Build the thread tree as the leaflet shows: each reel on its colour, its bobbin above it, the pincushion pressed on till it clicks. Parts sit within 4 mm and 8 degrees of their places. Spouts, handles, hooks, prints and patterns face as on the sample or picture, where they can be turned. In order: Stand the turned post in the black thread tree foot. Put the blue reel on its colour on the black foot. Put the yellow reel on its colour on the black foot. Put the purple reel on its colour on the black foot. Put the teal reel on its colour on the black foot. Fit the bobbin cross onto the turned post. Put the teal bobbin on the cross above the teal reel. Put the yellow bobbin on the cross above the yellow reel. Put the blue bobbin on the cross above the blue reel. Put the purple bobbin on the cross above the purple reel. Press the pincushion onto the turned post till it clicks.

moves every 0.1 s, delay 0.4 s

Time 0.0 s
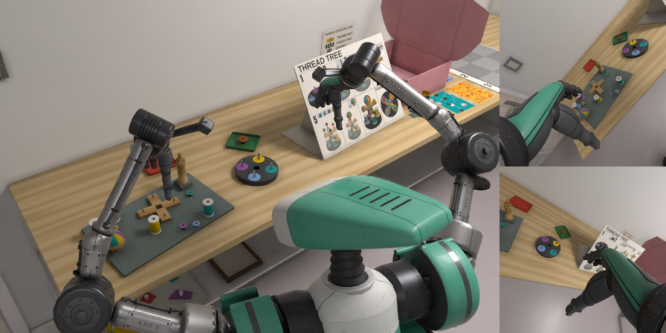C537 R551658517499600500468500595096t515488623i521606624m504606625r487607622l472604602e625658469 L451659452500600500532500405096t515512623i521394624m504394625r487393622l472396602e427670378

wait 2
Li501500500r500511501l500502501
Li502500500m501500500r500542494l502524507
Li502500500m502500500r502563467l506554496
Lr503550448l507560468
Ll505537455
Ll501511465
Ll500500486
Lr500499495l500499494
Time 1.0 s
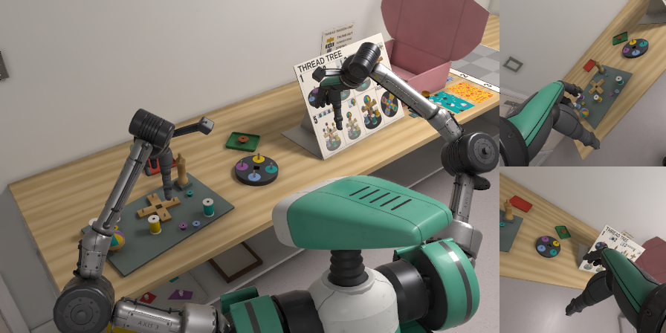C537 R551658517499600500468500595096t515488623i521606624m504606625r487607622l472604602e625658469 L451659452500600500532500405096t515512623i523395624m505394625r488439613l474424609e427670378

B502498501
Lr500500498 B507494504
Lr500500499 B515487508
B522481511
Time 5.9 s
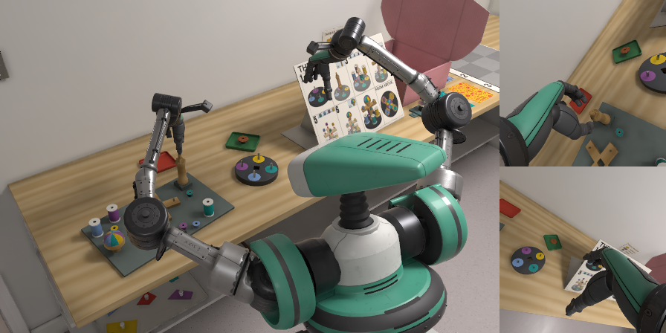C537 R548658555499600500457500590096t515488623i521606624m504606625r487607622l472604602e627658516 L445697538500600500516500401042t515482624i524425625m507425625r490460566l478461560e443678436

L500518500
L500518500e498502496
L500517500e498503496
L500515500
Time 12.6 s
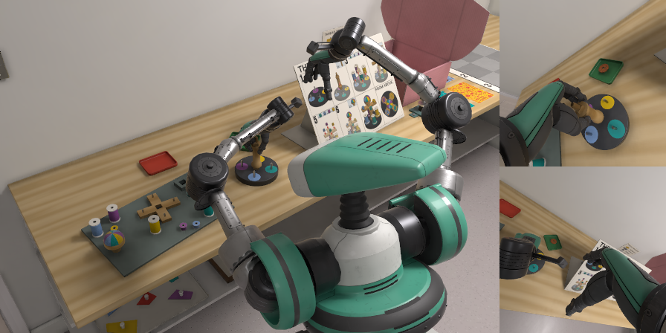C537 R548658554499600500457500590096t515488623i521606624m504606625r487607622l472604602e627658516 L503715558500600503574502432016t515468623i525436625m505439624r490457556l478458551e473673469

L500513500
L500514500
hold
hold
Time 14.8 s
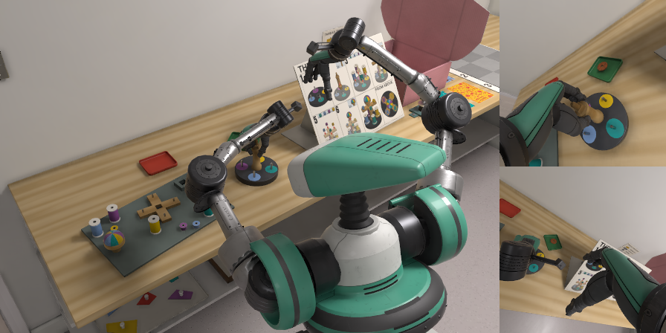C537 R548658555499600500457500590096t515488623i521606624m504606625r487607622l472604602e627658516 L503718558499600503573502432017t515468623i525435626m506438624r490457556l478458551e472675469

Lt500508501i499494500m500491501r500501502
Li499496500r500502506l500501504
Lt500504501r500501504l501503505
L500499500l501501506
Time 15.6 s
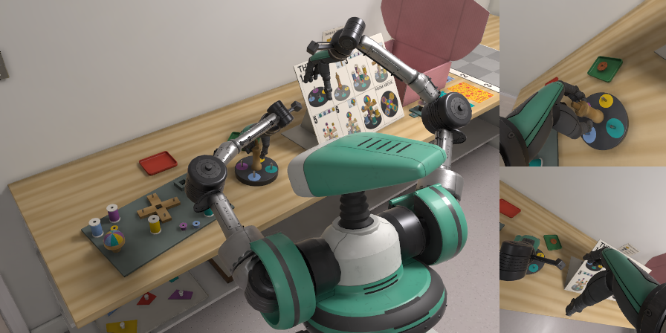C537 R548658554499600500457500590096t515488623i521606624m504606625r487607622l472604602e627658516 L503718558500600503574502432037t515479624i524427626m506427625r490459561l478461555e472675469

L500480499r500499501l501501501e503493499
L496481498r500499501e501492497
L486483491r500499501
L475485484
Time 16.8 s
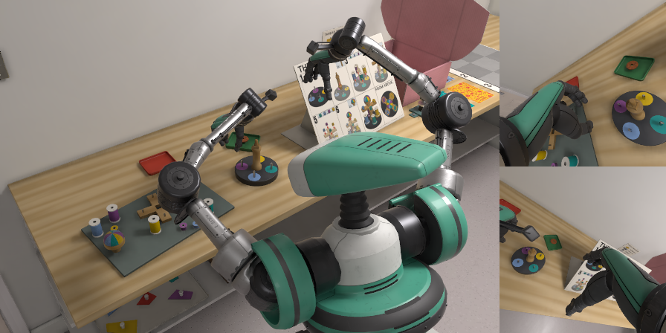C537 R548658554499600500457500590096t515488623i521606624m504606625r487607622l472604602e627657515 L481702544500600502574502432038t515480624i524427626m506426625r490460566l479461560e458669455

L454503471e482509462
L454504471499499500500
L455503471
L455503471
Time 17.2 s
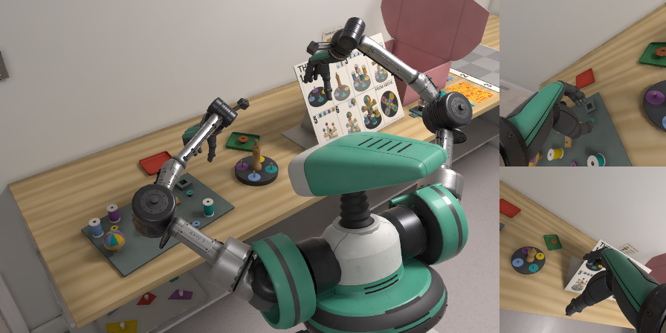C537 R548658555499600500457500590096t515488623i521606624m504606625r487607622l472604602e628657515 L461702532500600502574501433038t515480624i524427626m506426625r490460566l479461560e446672440

L455505471499500500500
L454506471e495510468
L454507471
L455508471
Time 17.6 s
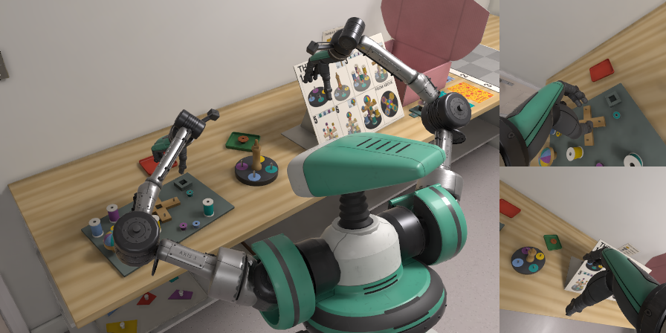C537 R548658555499600500457500590096t515488623i521606624m504606625r487607622l472604602e627658516 L441703519500600501575501433038t515480624i524427626m506426625r490460566l479461560e439677424

L455509471499499500500
L455510472
L456512472
L457514473
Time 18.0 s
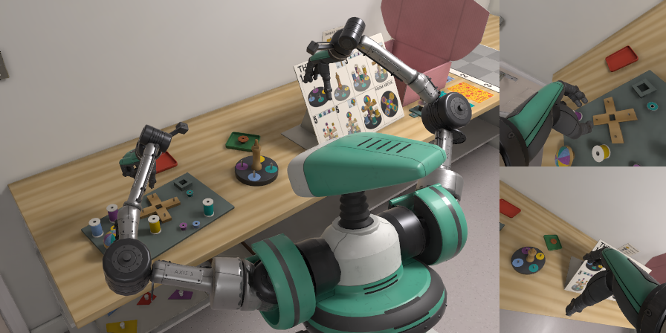C537 R548658554499600500457500590096t515488623i521606624m504606625r487607622l472604602e627658516 L422706506500600501575500433038t515480624i524427626m506426625r490460566l479461560e437683409

L462517475
L468519479
L479517486
L489513493
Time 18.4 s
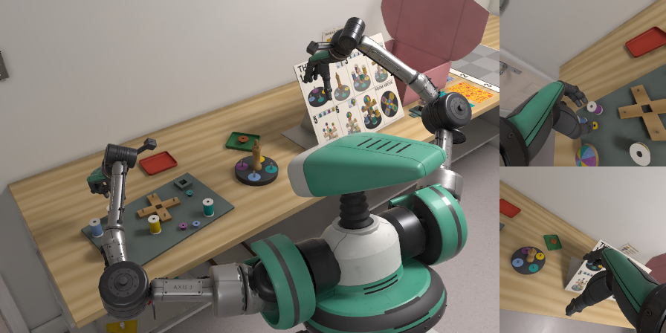C537 R548658555499600500457500590096t515488623i521606624m504606625r487607622l472604602e627658516 L402711494500600500575500434038t515480624i524427626m506426625r490460566l479461560e437688399

L496507498
L499502499
hold
hold
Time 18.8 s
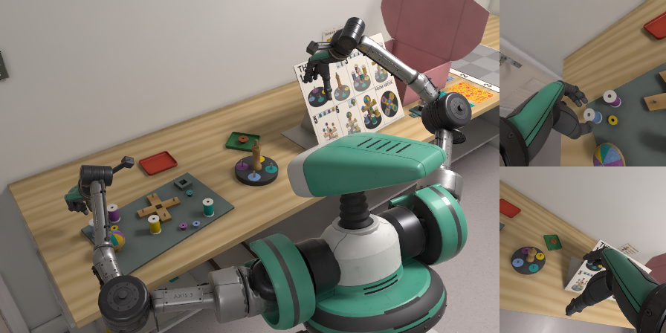C537 R548658554499600500457500590096t515488623i521606624m504606625r487607622l472604602e627658516 L391719486500600500575500434038t515480624i524427626m506426625r490460566l479461560e437692393

L500500500
L500502500
L500504499
L500505499
L501505499
L501505499
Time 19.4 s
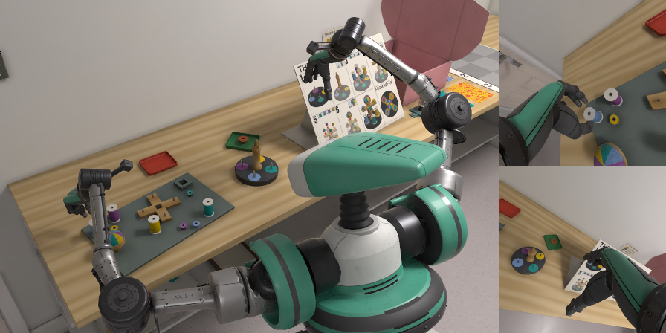C537 R548658554499600500457500590096t515488623i521606624m504606625r487607622l472604602e627658516 L390720486500600500575500434038t515480624i524427626m506426625r490460566l479461560e438693392

L500505499
L500505500
L500505500
L500505500
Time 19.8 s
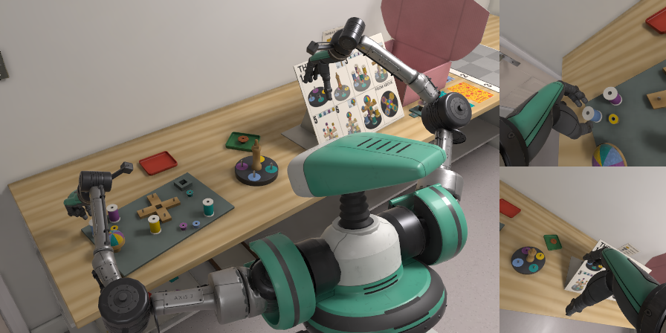C537 R548658554499600500457500590096t515488623i521606624m504606625r487607622l472604602e627658516 L390722486500600500575500434038t515480624i524427626m506426625r490460566l479461560e438693392

L500505500
hold
hold
hold
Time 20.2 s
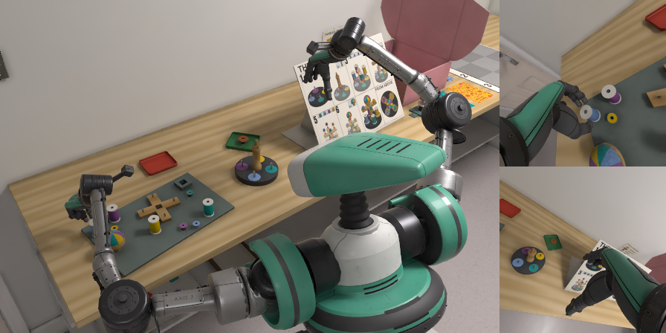C537 R548658554499600500457500590096t515488623i521606624m504606625r487607622l472604602e627658516 L390724486500600500575500434038t515480624i524427626m506426625r490460566l479461560e438693391

hold
hold
L501499499
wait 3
Lt500495500i500506500m500505500
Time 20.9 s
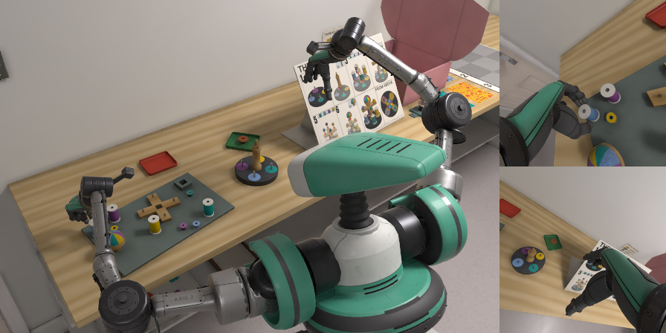C537 R548658554499600500457500590096t515488623i521606624m504606625r487607622l472604602e627658516 L390726486500600500575500434038t515480624i524427626m506426625r490460566l479461560e438694391

Lt500490500m500511500
Li500506500m500505500
Lt500497500i500506500m500505500
Lt500497499i499504499m500503499
Lt502484495i498509497m500509497r500499498l500500498
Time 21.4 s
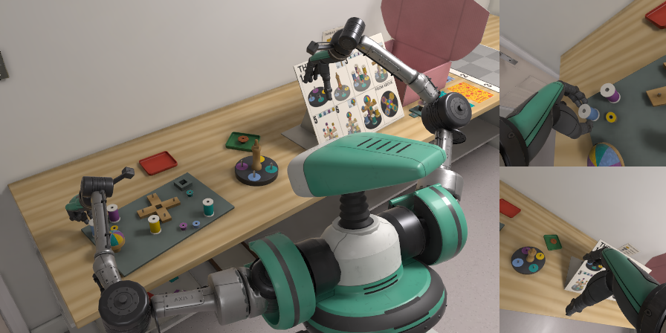C537 R548658555499600500457500590096t515488623i521606624m504606625r487607622l472604602e627658516 L390726485500600500575500434033t515477624i524430626m506429625r490460566l479461560e438694391

Lt503471489i498513495m500513494r500500497l501500497
Li498514495r500500497
L501496500t503473490m499512495r500500497l501500497
L502488501r500500497
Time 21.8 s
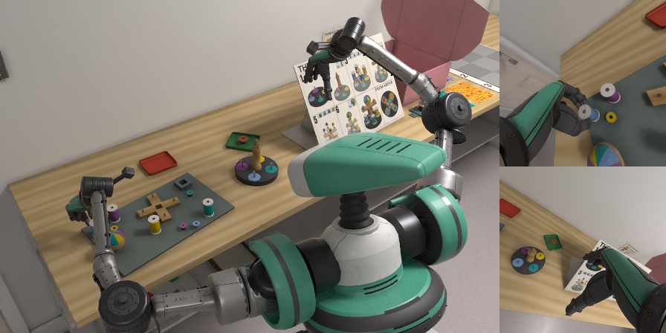C537 R548658554499600500457500590096t515488623i521606624m504606625r487607622l472604602e627658516 L390726485500600500575500434023t515473624i524434626m506436625r490460566l479461560e438694391

L507479504t503475491i498513496r500500497l500500497
L514470508t503478492m500510496r500500497
L524467513t503480494i498511497m500509497l500500498e497489512
L534469518t503481494m500508497r500499497l500499498e497487515
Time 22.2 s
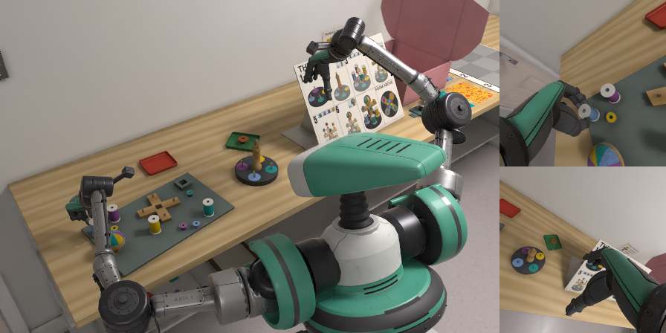C537 R548658555499600500457500590096t515488623i521606624m504606625r487607622l472604602e627658516 L390725485500600500575500434020t515471624i524435625m506437625r490460562l479461556e438694391

L540474522t502482495i499510497e498487519
L543480524t502484495m500507497e499487520
Re501499499 L545484525i499509497r499499499l500499499e499486522
L546486525i498509498e501486522
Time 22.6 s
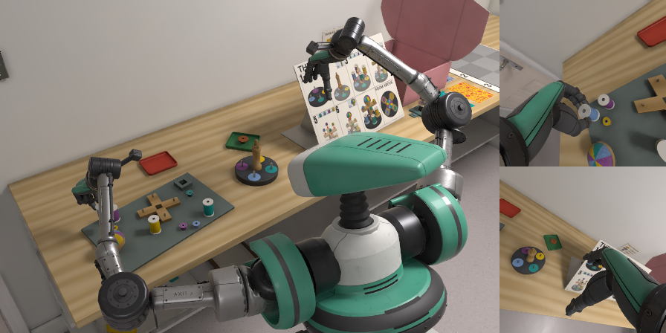C537 R548658554499600500457500590096t515488623i521606624m504606625r487607622l472604602e627657515 L398712490500600500575500434020t515471624i524434625m506437625r491460559l479461553e437691394

L546489524r499499499l500499499
L546490525t502482494i498511497m500508497r500498499l500499499
L547492525
L547494525
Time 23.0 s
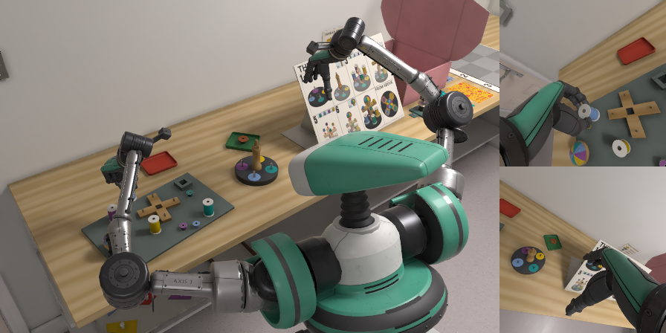C537 R548658555499600500457500590096t515488623i521606624m504606625r487607622l472604602e628657515 L417704501500600500575500434021t515471624i524434625m506437625r490459557l479460552e437685402

L547495525500500499500e508485532
L547497526e511483533
L547498526
L547500525
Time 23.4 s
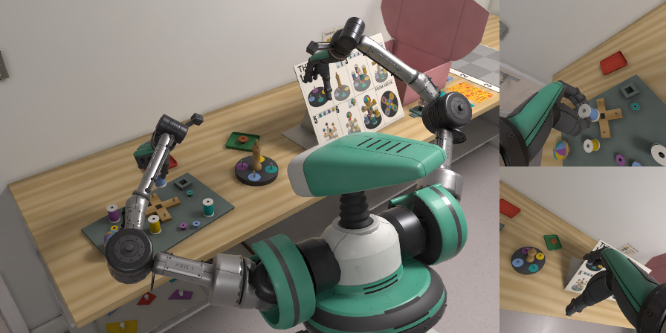C537 R548658554499600500457500590096t515488623i521606624m504606625r487607622l472604602e627657515 L436700512500600500575500434021t515471624i523434625m506437625r490457556l478458551e438680414

L547501525
L547503525e520489536
L547505525e523488535
L547506525
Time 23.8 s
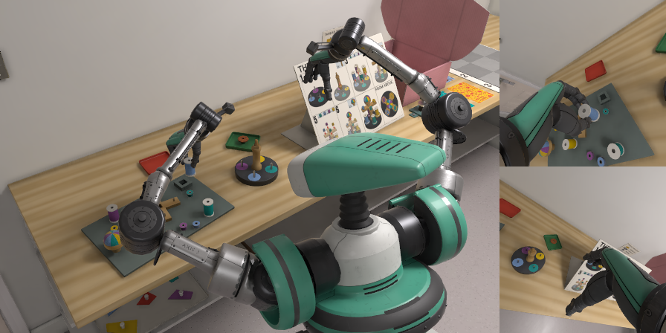C537 R548658555499600500457500590096t515488623i521606624m504606625r487607622l472604602e627658515 L457699523501600500575499434021t515471624i523434625m506437625r490457556l478458551e442674428

L547510525
L546513525
L541517522
L534521518e523503524
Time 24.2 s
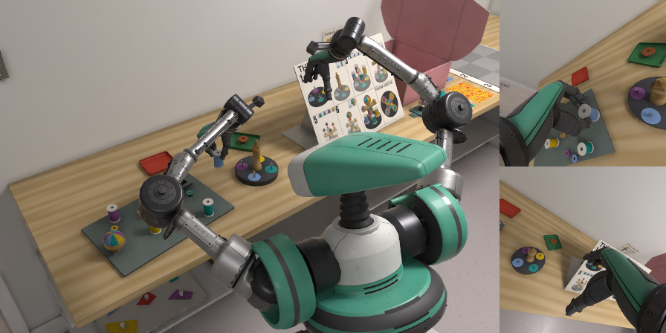C537 R548658554499600500457500590096t515488623i521606624m504606625r487607622l472604602e628657515 L477701534501600499575499434021t515471624i523434625m506437625r490457556l478458551e450669444

L524522512t501482495i499511497
L514517507
L506512503
hold
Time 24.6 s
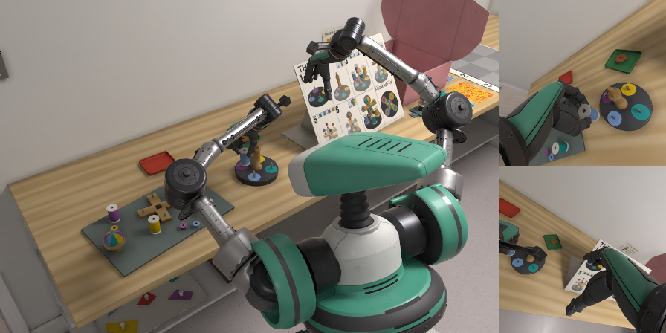C537 R548658555499600500457500590096t515488623i521606624m504606625r487607622l472604602e628657515 L496708544501600499575499434021t515471624i523434625m506437625r490457556l478458551e462669459

Lt501483495i499509497m500507497
L500499499500499500500
Lt502485496
Li498508498m500507498
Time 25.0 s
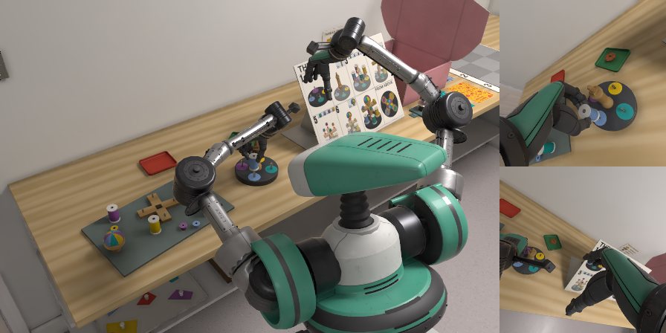C537 R548658555499600500457500590096t515488623i521606624m504606625r487607622l472604602e628657515 L501715547501600500575499434021t514471624i524435625m506437625r490457556l478458551e466671464

L500500499
L500502498501500501500t502484495
L501503498m500507497
L501504498
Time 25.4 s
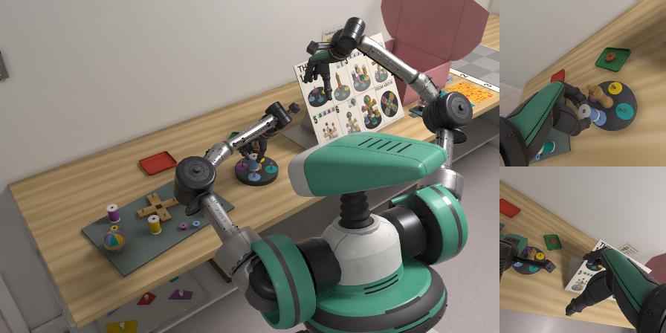C537 R548658555499600500457500590096t515488623i521606624m504606625r487607622l472604602e628657515 L501714547501600500576499435021t514471624i524435625m506436625r490457556l478458551e466672464

L500505499
L500505500
L500505500
L500505499
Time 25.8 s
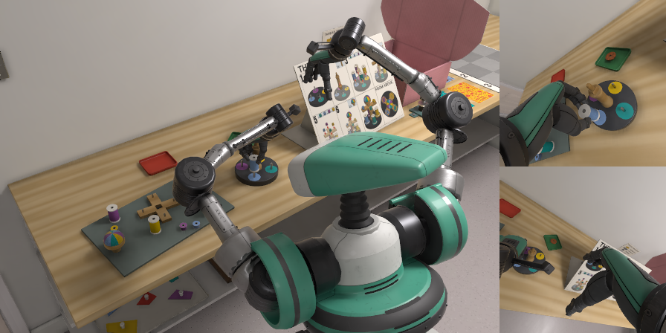C537 R548658555499600500457500590096t515488623i521606624m504606625r487607622l472604602e628657515 L501715547500600501576500435021t514471624i524434625m506436625r490457556l478458551e466672464

L500505499
L500505500
L500505500
L500504500
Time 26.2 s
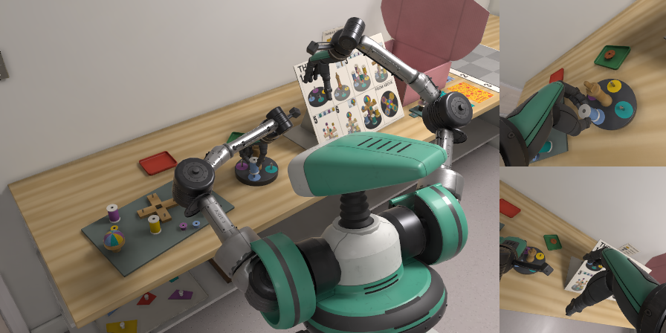C537 R548658555499600500457500590096t515488623i521606624m504606625r487607622l472604602e628657515 L501718546500600500576500435021t514471624i524434625m506436625r490457556l478458551e466673464

L500504500
L500505500
L500505499
L500504499
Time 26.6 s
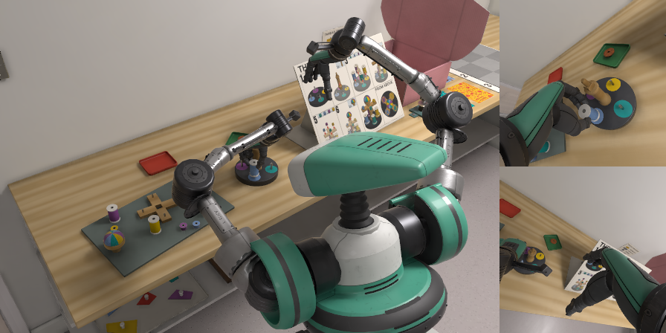C537 R548658555499600500457500590096t515488623i521606624m504606625r487607622l472604602e628657515 L501720546500600500576500435021t514471624i524434625m506436625r490457556l478458551e465674464

L500503500
L500501500
Lt503484495i499509497
hold
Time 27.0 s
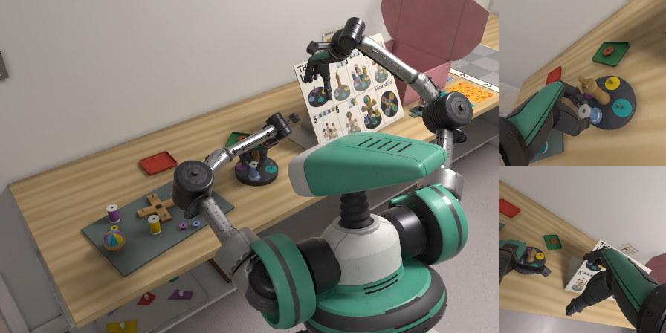C537 R548658555499600500457500590096t515488623i521606624m504606625r487607622l472604602e628657515 L501722546500600500576500435021t514471624i524434625m506436625r490457556l478458551e465675464

hold
Lt501491498i499505499m500504499
Lt499500500i499500500m500500501
Lt499501500i500499500m500499500
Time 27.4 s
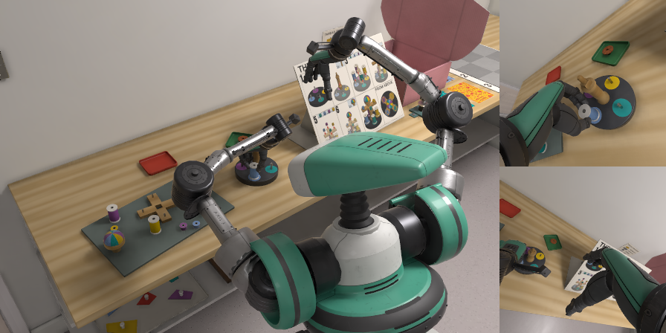C537 R548658554499600500457500590096t515488623i521606624m504606625r487607622l472604602e628657515 L501723546500600500576500435021t515471624i524434625m506436625r490457556l478458551e465675464

Lt500501500i500498500m500498500
Lt500502500i500498500m500498500
Lt500502500i500497500m500497500
Lt500504500i500497500m500495500r500502504l500501503
Lm500495500r500501504
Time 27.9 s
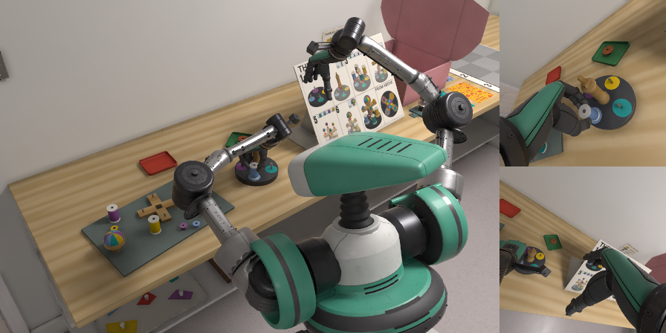C537 R548658555499600500457500590096t515488623i521606624m504606625r487607622l472604602e628657515 L501723547500600500576500435024t515473624i524433625m506435626r490457556l478458551e465675464

Lr500502507l501502506
Ll500501504
L500496500r500500503l500500503
L500490500r500500502l500500502
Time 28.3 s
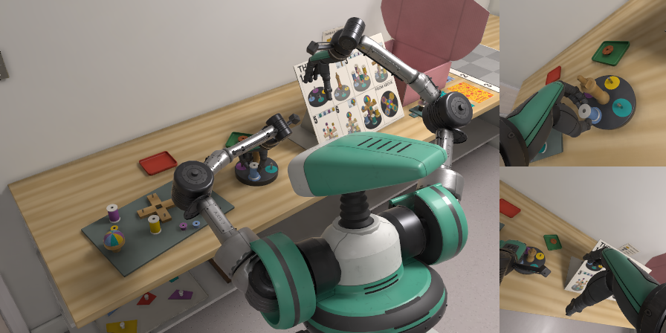C537 R548658555499600500457500590096t515488623i521606624m504606625r487607622l472604602e628657515 L501723547500600500576500435030t514475624i524430625m506432625r490458557l478459551e465675464

L497484497r500500502
L492482492500501500500e493490490
L482482485r500500502l501500501e484490482
L472484477500501500500e475494472
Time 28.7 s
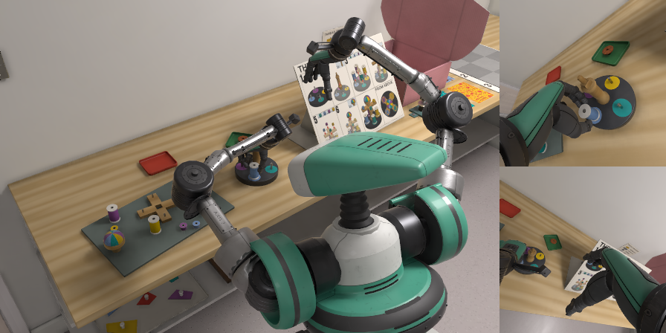C537 R548658555499600500457500590096t515488623i521606624m504606625r487607622l472604602e628657515 L501723547500600500576500435034t514477624i524429625m506428626r490459563l478460557e465675464

L464488471500502500500t501503500i500497500m500498500e470498466
L461492468
L460493467500501500500
L460495467499501500500t500501500
